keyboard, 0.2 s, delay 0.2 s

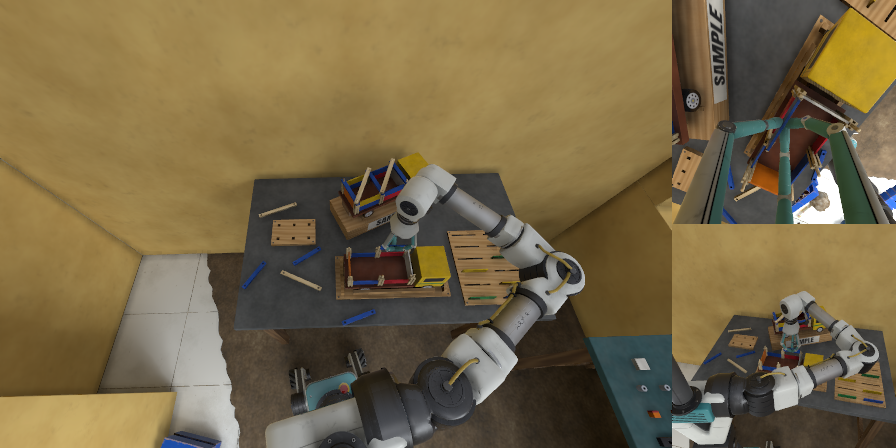R 189 863 404, 0 100 2, 3 2 -100, 1, tips 0 -8 199, 4 4 199, -5 4 198. Base. Camera 1812, 0 87 50, 100 0 0

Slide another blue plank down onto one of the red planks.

> d1 f4
